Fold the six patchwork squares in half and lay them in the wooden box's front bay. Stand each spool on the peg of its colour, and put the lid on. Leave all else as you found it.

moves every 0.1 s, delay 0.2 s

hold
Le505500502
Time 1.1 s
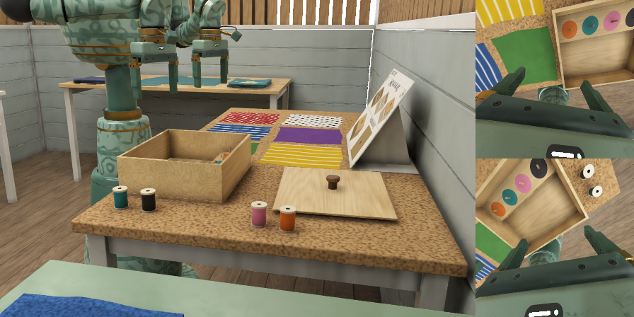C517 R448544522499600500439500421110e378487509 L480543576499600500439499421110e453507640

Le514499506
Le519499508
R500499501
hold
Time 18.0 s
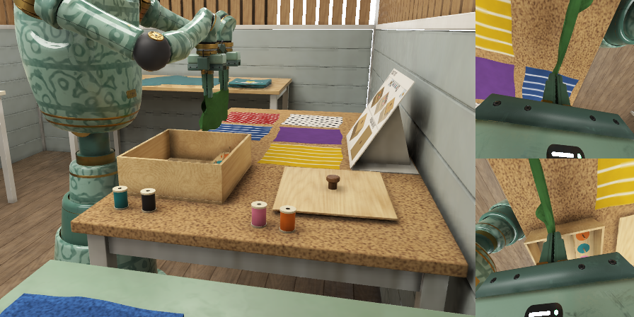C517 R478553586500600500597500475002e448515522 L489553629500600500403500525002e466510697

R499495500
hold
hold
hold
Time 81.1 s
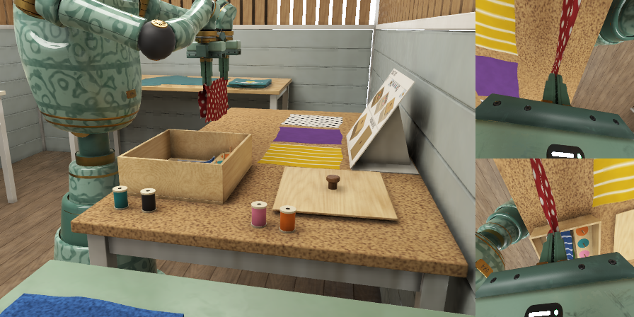C517 R477545586500600501596500472002e451509522 L489545629500600500404500527002e468498699

hold
R497500495 L497499495
R494500489 L494499490
R491499482 L491499483
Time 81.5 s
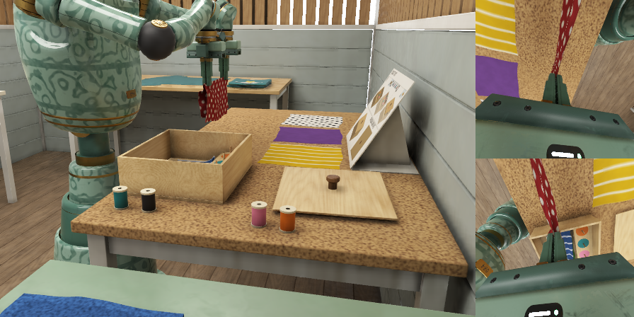C517 R477545586500600501596500472002e451509522 L489545629500600500404500527002e468498699

R488499478 L488500477
R487499475 L487500475
R487500475e492502475 L487499475
R488500476e491502477 L487499476
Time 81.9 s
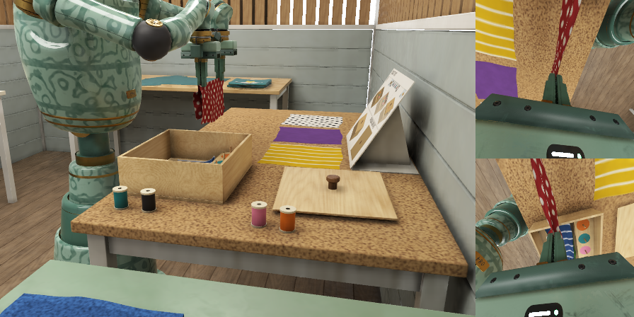C517 R473545579500600501596500472002e449509514 L485545622500600500404500527002e472498694

R488500477e491501477 L487499476
R488499476e491499477 L487499476
R487499475 L487500475500499500500
R487499475499499501500 L487499475
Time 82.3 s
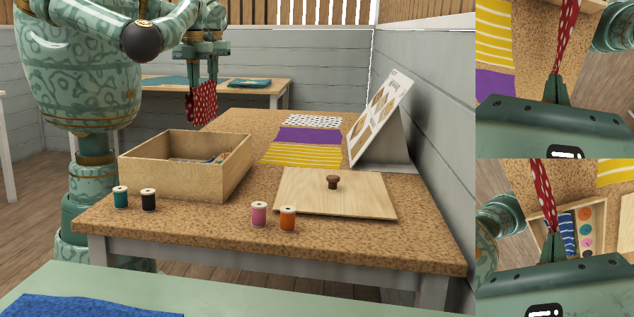C517 R468545569500600501596500472002e446509504 L479545612500600500404500527002e477498685

R487500475 L487499475
R487500476 L487499476
R488499477500500500500e484502478 L488499476
R488499477e483503479 L487499476
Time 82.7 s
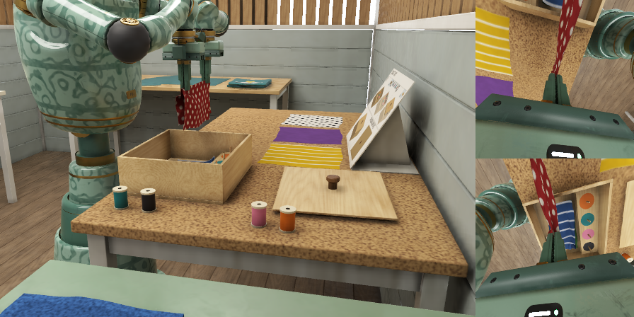C517 R462545559500600500596500473002e441509494 L474545602500600501404500526002e482498675

R487500476 L487499476
R487500475 L487499475e505503473
R487499475 L487500475
R487500475 L486500475
